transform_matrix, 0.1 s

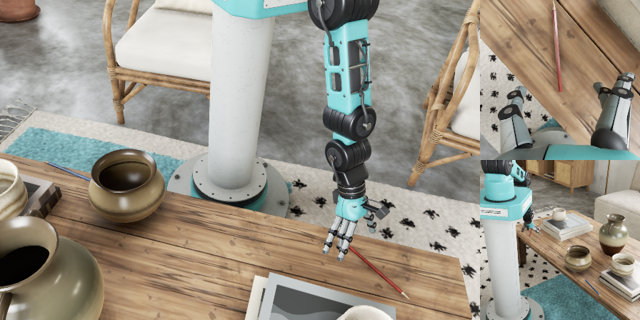R 14 573 430, -5 44 -90, 99 11 0, 100, tips 0 -59 122, 19 83 111, 0 56 123, -19 86 108. Camera 584 856 1158, -43 -60 -67, -85 53 8
matrix: -0.098 0.994 -0.046 0.014 0.893 0.108 0.437 0.573 0.440 0.002 -0.898 0.430; gripper: 0.100; thumb: 0.000 -0.059 0.122; index: 0.019 0.083 0.111; middle: 0.000 0.056 0.123; ring: -0.019 0.086 0.108

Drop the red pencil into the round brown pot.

matrix: -0.098 0.994 -0.046 0.014 0.893 0.108 0.438 0.573 0.440 0.002 -0.898 0.422; gripper: 0.081; thumb: 0.000 -0.049 0.122; index: 0.019 0.086 0.108; middle: 0.000 0.045 0.123
